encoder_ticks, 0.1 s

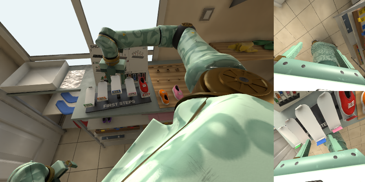R joints 92 59 -89 110 -127 108 72, 443 -289 1033, 1 0 -100, -82 -57 -1, 60. L joints 7 -3 -11 99 43 -127 56, 376 166 768, 0 0 -100, 0 -100 0, 110. Torso joints 376. Base. Head -50 49. Camera 104 -59 1409, 42 -50 -76, -76 -65 0
3096,2722,1040,3304,604,3279,2862,60,2132,2015,1924,3178,2536,599,2683,110,376,0,0,2048,1483,2607

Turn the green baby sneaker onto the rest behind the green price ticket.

3062,2822,1061,3372,598,3277,2996,60,2132,2015,1924,3178,2535,599,2683,110,376,0,0,2048,1484,2607
